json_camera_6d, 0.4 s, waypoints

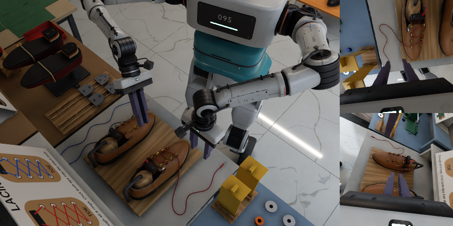R -93 28 1073, 21 93 31, -67 36 -65, 15. L 102 123 1023, 3 58 82, -71 -56 42, 44. Base. Camera 1071, -4 -57 -82
{"right": {"position": [-0.093, 0.028, 1.073], "rotation": [0.716, 0.073, -0.694, -0.667, 0.364, -0.650], "gripper": 0.015}, "left": {"position": [0.102, 0.123, 1.023], "rotation": [-0.701, 0.595, -0.393, -0.712, -0.559, 0.424], "gripper": 0.044}, "base": [0.000, 0.000, 0.000]}

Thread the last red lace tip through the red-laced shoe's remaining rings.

{"right": {"position": [-0.093, 0.028, 1.073], "rotation": [0.716, 0.073, -0.694, -0.667, 0.363, -0.650], "gripper": 0.015}, "left": {"position": [0.171, 0.149, 1.088], "rotation": [-0.700, 0.600, -0.387, -0.713, -0.557, 0.425], "gripper": 0.044}, "base": [-0.001, 0.000, 0.001]}
